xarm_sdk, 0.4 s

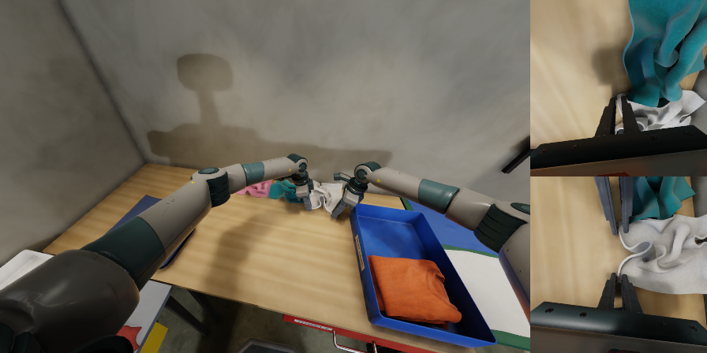R 688 -218 19, 0 21 -98, 95 -30 -6, 13. L 709 -103 20, 0 -34 -94, 100 0 0, 13. Base. Camera 141 12 678, 75 13 -65, 16 -99 0
right.set_servo_cartesian([687.5, -218.5, 19.3, -176.3, -11.3, 71.5])
right.set_gripper_position(88)
left.set_servo_cartesian([709.0, -103.2, 19.8, 179.9, 19.9, 89.9])
left.set_gripper_position(88)
base.move(0.0, 0.0, 0.0)

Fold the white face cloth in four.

right.set_servo_cartesian([695.5, -220.6, 19.3, -176.1, -11.4, 71.5])
right.set_gripper_position(9)
left.set_servo_cartesian([714.9, -103.3, 19.7, 180.0, 19.8, 89.9])
left.set_gripper_position(13)
base.move(0.0, 0.1, 0.0)
